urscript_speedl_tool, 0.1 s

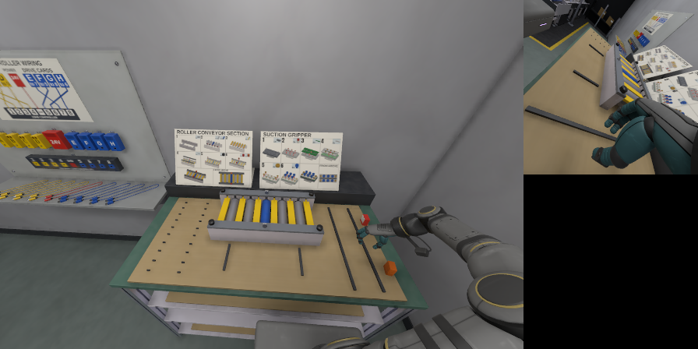R 391 589 361, -2 100 0, -87 -2 48, 33, tips 12 16 104, 18 62 105, 3 62 105. Base. Camera 715, 0 60 80, 100 0 0

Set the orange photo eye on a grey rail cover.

speedl(in_tool([0.007, -0.190, 0.071, 0.02, -0.02, -0.38]), a=5)
rq_move(149)
set_thumb([0.000, 0.000, 0.000])
set_index([0.000, 0.000, 0.000])
set_middle([0.000, 0.000, 0.000])
set_base([0.000, 0.000, 0.00])
